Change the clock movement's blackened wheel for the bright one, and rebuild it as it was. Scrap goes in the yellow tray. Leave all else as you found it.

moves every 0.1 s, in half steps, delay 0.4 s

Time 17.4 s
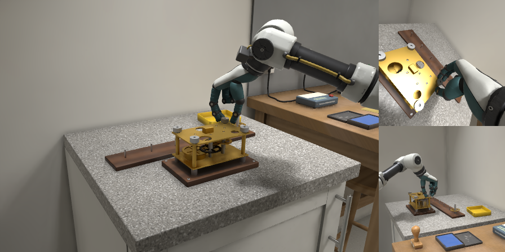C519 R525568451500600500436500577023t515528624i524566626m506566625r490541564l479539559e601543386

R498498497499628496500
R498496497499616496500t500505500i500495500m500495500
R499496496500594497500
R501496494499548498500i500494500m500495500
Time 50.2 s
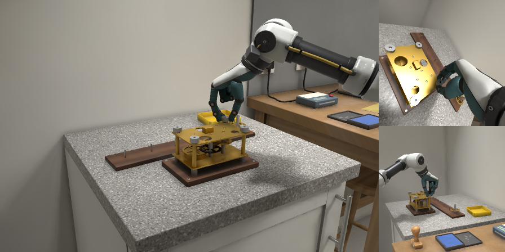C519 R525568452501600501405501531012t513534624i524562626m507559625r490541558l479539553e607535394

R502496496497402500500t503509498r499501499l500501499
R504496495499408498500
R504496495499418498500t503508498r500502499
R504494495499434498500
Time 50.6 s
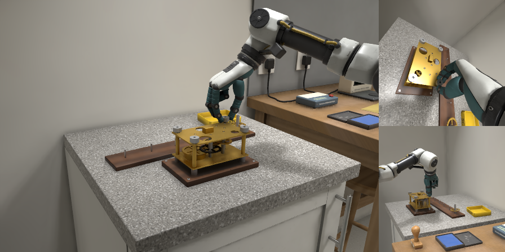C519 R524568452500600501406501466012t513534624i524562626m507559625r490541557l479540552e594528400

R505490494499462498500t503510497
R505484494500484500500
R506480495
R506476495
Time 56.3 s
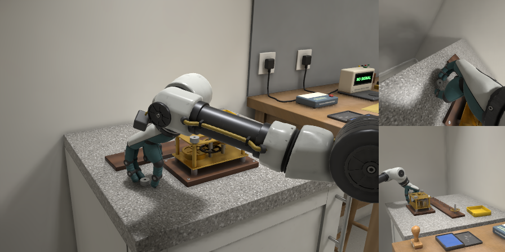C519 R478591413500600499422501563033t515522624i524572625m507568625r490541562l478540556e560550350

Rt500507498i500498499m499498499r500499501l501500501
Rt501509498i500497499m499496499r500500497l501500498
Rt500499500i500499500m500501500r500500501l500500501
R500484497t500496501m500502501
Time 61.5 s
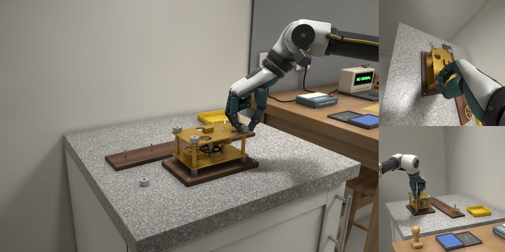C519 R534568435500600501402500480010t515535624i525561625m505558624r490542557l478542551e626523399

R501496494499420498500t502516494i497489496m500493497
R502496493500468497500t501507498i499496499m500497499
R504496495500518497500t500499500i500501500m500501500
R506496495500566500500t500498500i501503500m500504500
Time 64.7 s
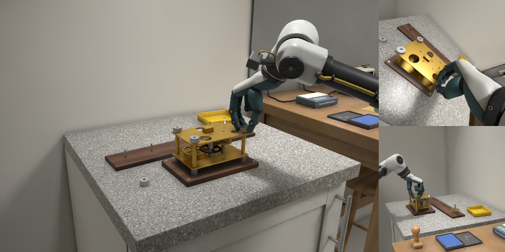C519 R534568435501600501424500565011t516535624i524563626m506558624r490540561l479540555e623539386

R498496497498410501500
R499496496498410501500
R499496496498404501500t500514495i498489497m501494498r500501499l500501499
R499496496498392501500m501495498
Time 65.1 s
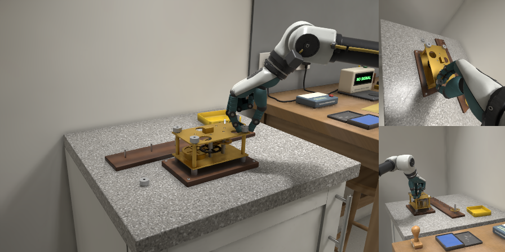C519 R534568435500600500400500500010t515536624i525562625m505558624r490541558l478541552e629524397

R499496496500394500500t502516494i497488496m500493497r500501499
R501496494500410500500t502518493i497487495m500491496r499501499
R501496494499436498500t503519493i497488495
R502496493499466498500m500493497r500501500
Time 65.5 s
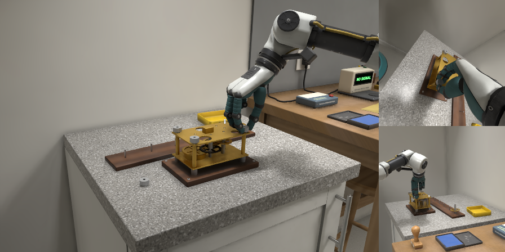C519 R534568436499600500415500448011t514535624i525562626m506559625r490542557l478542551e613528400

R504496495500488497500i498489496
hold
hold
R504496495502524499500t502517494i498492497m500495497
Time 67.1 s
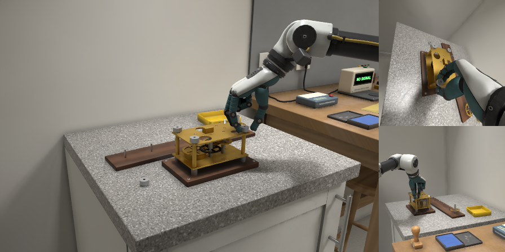C519 R534568435500600500402500520019t514530624i524564625m505563625r490543556l478542551e630524396

R498496497502622499500
R498496497500626497500m500501500
R498498497500630497500
R495498496500624497500t501504500i499496500m501498501r500497510l501497509
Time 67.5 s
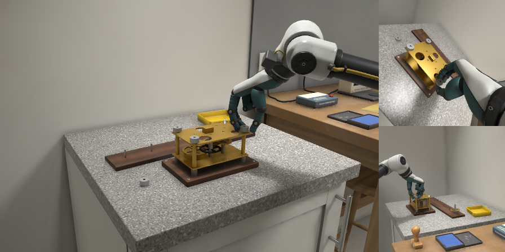C519 R534568435499600500437499578018t514530624i524564625m505561624r490543556l478542551e619544382

R496498495500600497500i499496500m501498501
R498496497500562497500i500496500m501498501
R500496497500506497500t501498501i500501500m500496501
R502496499500452500500t501501500i500499500m500499500
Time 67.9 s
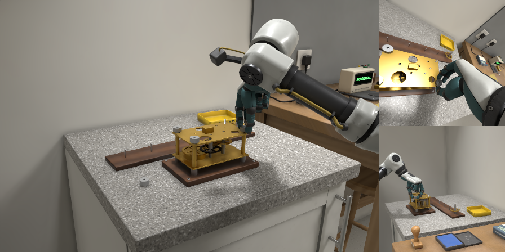C519 R534568435499600500515500599017t514531624i524563625m506562624r490542558l478541553e589554366

R503498498500406500500t502507498i499497499m500498499r500501499l500500499
R502496499500380500500i499496499r500500497l501500497
R502496499501372502500t501507498i499496499m500499499
R499496498501374502500t500508498i499495499m500498499r500500497l501500497
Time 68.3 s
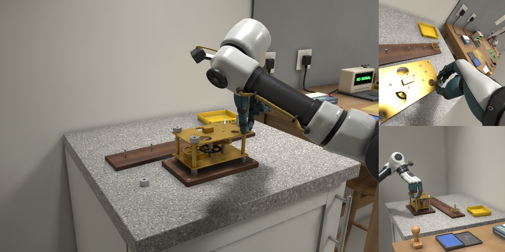C519 R534568435500600500528500596016t514531625i524562626m506559626r490540566l479539560e584554365

R500496497500376500500t499509497i499494498r500500497l500500497
R499496496498380501500t499510497i499493497m500497498r500500497
R499496496498392501500r500500497l500500498
R498494497498402501500t499507498i499492498r500500497l500501498
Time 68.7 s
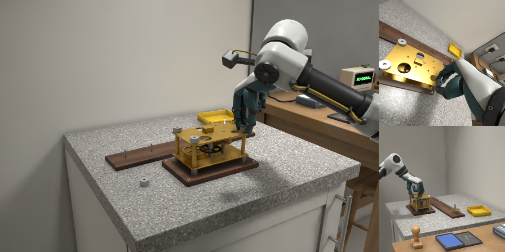C519 R534568435500600501452499588013t516533624i524562626m506559625r490540563l479539557e612549377

R498494497498408501500t500507498
R498494497498410501500
R500496497498410501500r500501498l500501498
R500496497498410501500
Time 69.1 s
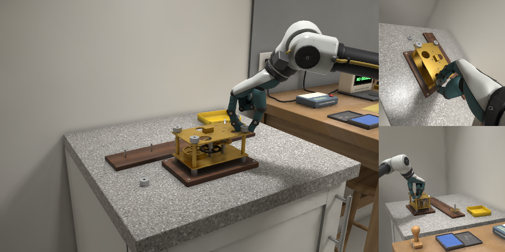C519 R534568435500600501406500533012t514534623i524562625m506560624r491540559l479539554e630528394

R500496497498400501500
R500496497500390500500t502508498r499502499l500501499
R501494494500394500500
R501494494499414498500t502505499i498494498m500496499
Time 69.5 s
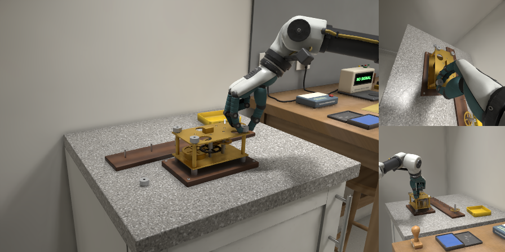C519 R534568435500600500403500476012t514534624i524562626m506560624r491541557l479541551e623524399

R502494496499458498500t501503499i499498499m500498499r500499500
R504496495499510498500t500501500i500501500m500501500l500499500
R506496495502558499500t500499499i501503500m500504500
R505496496502590499500t500498499i501504500m500504500
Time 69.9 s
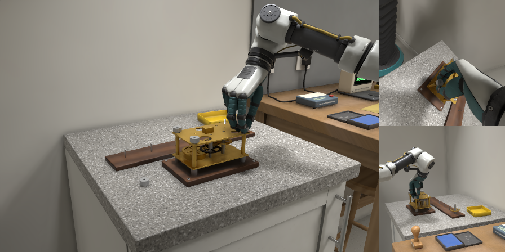C519 R533568435499600500437499422012t514533624i524561625m506560624r490542556l478542551e601529399

R505496496500604500500i500503500
R500496497501606502500t500499500
R499496496501598502500
R496496495500594503500
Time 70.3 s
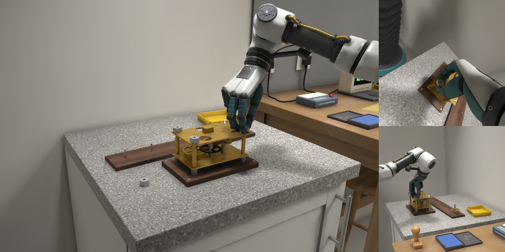C519 R534568435501600500421501439017t514532623i525564625m506563625r490541556l478541551e610528400

R496496495500592503500
R496496495501590502500m500498499
R496496495501592502500
R498496497501602502500
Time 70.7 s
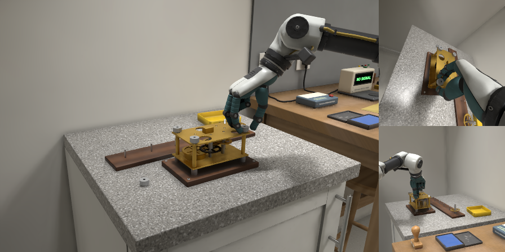C519 R535568435501600500400501500020t513531623i524566626m506565625r490541556l478541551e628523398

R498496497501612502500
R498498497502620499500m500500501r500500502l501500501
R495498496500624497500t501499501m500501501r500499504l501499505
R495498496499628498500t501498501r500501505l501499504
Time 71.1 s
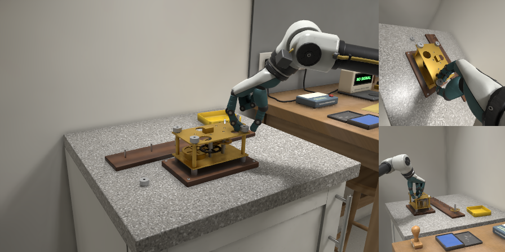C519 R534568435499600500418500558019t513531623i524566626m506564624r490541556l478541551e627535389

R495498496499630498500t501502501i499495500m500496501r500500508l501499507
R496498495500612497500t501504501i499494500
R496498495500584497500t501505500i500494500m500495500r500499504l500500504
R499496496500548497500t501500500m500494500
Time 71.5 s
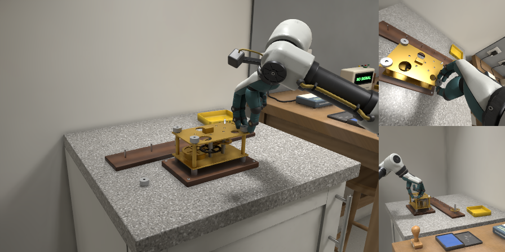C519 R534568435499600500485500599021t514530624i524566626m506564625r490541560l479540554e599554370

R500496497t501503499i500498499m500499499
Rt501508498i499497499m500497499r500500499l500500499
Rt501513496i499495498m499496497r500500497l500500497
Rt501515496i499494498m499495497l501500497
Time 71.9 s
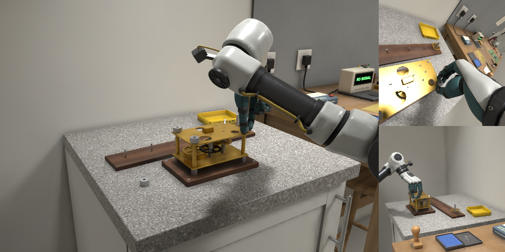C519 R534568435500600501543499590015t514531625i524561626m507560626r490540566l479539560e580553365

R500496497500490500500r500500497
R502496499500468500500i498493498m500495498r500500497l501501498
R502496499500436500500t502512496l501500498
R502496499500402500500r500500497l500500498
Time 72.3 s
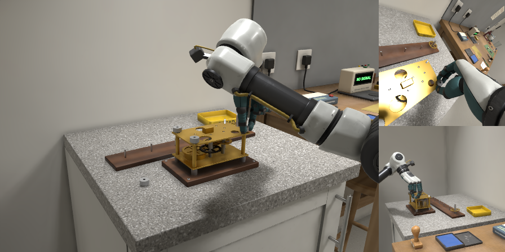C519 R534568435500600501545499589012t514533624i524561626m506559625r490540564l479539557e579553365

R503496500500380500500r500500497l500500498
R502496499501372502500
R502496499500372500500t500513497m500496499r500501498l500501498
R500496497498376501500
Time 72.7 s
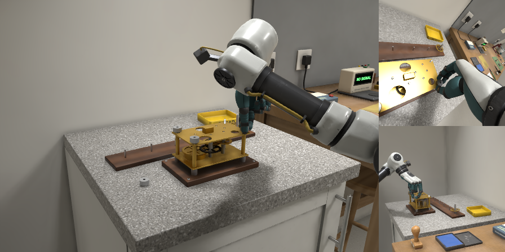C519 R534568435500600500510500600012t515533624i524561626m506559625r490540561l479540555e589554366

R499496496498382501500
R498496494498392501500t500512496i499491497m500497498r499501498l500501499
R499498496498402501500
R499498496498410501500
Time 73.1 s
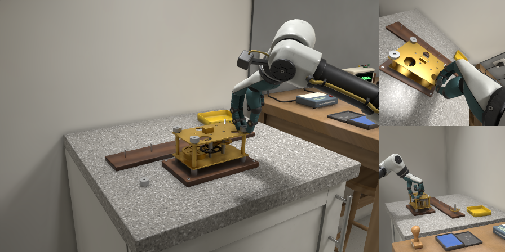C519 R534568435501600501433500574011t515534625i524562626m506557625r490541558l479541552e620543383

R499496496497412500500t502510497i498490497m500495498r500502499l500500499
R499496496497412500500
R500498497497408500500
R502496496498400501500
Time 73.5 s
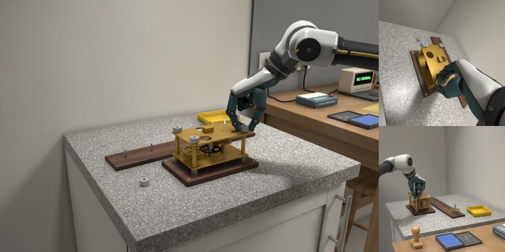C519 R534568435500600501401500517011t513535624i524562626m506559625r490541556l478542552e630524396

R501496494498392501500
R501496494497398500500
R502496493499416498500t503509497i498491497
R504496495499462498500t501505499i499497499m500498499
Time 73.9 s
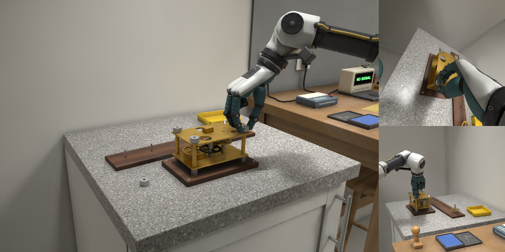C519 R534568436500600501409500459011t513534624i524562626m506559625r490543556l478541551e618526399

R505496494500514497500t500501500i500501500m500501500
R506496495500562497500t500499500i501504500m500504500
R506496495500592500500t500497499i500505500m500505500
R505498496500606500500t501496500i500505500m500504500
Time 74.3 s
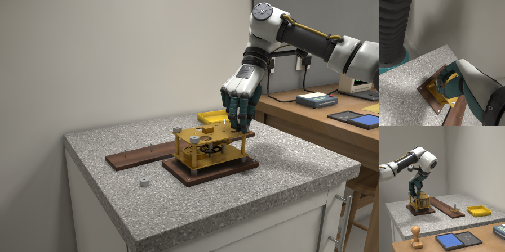C519 R533568435499600500443499418012t513533624i524561626m506558625r490543556l478541551e598529399

R500498497500606500500i500503500
R498496497501598502500i500501500
R496496495500594503500
R496496495500592503500
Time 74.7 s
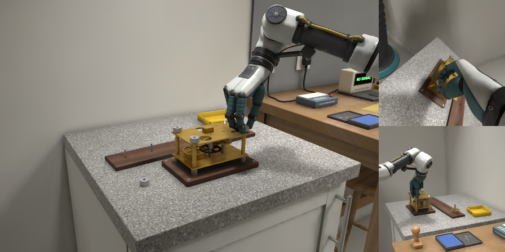C519 R535568435501600500410501456021t513530624i524566626m506565626r490543556l478541551e617526400

R496496495500590503500i500499500r500499502l500499501
R496496495501594502500t501500500r500498504l500499504
R498498497502602499500t502500500i500499500r500497505l501498504
R498498497502612499500i500499500r500499506l501499505
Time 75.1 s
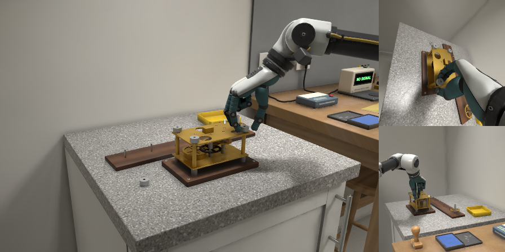C519 R535568435500600500401500517023t513528625i524567626m506565625r490543556l478541551e630524397

R496498498500618500500l501500502
R496498495500622500500r500500504l500500502
R496498495499626498500r500500502l500500502
R496498495500628497500t500506500i500494500m500495500r500500503l500499503
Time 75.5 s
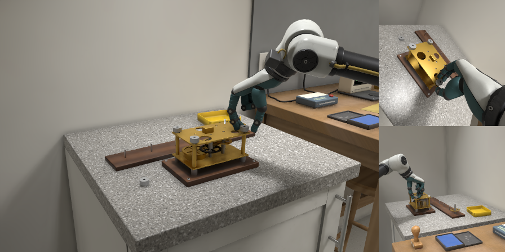C519 R535568435500600500432500573023t514528625i524566626m506565625r490540561l478539555e621542384

R495498496500610497500
R496498495500582497500t500506500i500494500m500495500r500500501
R498498497500528497500t501500500i500498500m500494500
R500498497499474498500t501502499i499497499m500499499
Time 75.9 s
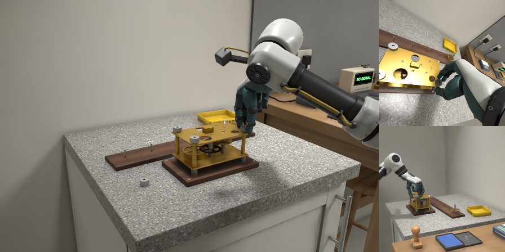C519 R534568435499600500506500600020t515529625i524565626m506564626r490541565l478539558e592554367

R503498498499422498500t502507498i499495499m500498499r500500499
R503496498500390500500t501512497i499494498m500498498r500500497l501501498
R502496499500376500500m500497499l501501497
R500496497500374500500t500513496i499493497m500497498r500500497
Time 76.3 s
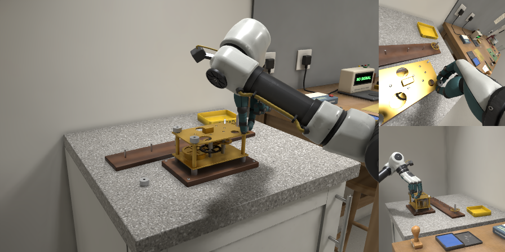C519 R534568435500600501533499594014t514531625i524561626m506559626r490540566l478539559e583554365

R500496497500376500500t500513496m500496498r500500497l501500498
R500496497498380501500i498492497r500500497l501500498
R499496496498386501500r500500497l500500498
R499496496498398501500r500500497l500500498
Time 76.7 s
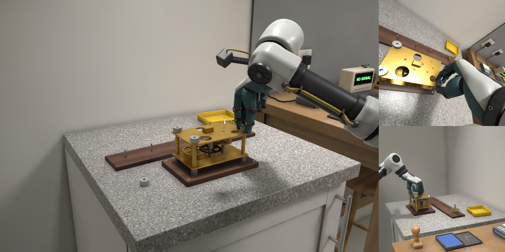C519 R534568435500600501460500591012t515533625i524561626m506559625r490541563l479540557e608550375

R498496497498406501500t500511497l500500498
R500496497498410501500i498490497r500501497l500501498
R500496497498410501500
R500496497498410501500
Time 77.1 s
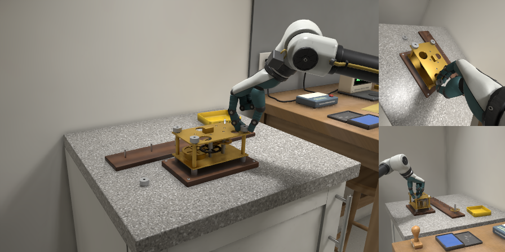C519 R534568435500600501408500540011t515535624i524562626m506559625r490540560l479540554e629529393

R500496497498406501500m500494498r499501499l500501499
R500496497498394501500
R499496496500390500500
R499496496499402498500t502510497r500501499
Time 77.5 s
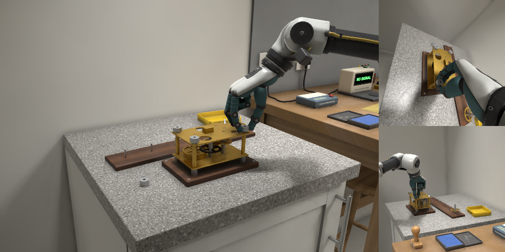C519 R534568435500600500401500484011t514535624i524562626m506560625r490541557l479541552e625524399

R501496494499426498500t502509497i498492497m500495498
R504496495499458498500t502508498i499493498m500497499
hold
Rt502510497
